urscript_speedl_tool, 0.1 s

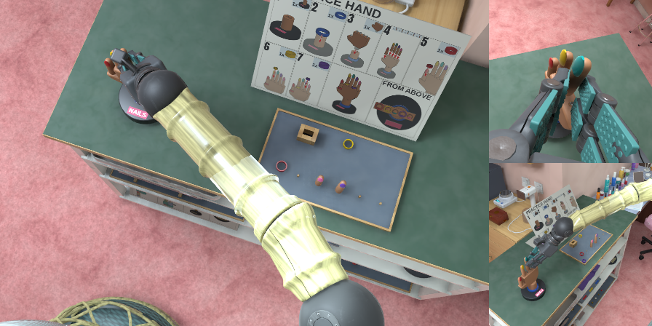R -230 1113 515, -40 72 57, 81 -2 59, 14. Camera 1343, 0 96 27, 100 0 0

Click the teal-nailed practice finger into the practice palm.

speedl(in_tool([0.007, -0.006, 0.008, 0.00, 0.00, 0.00]), a=5)
rq_move(239)
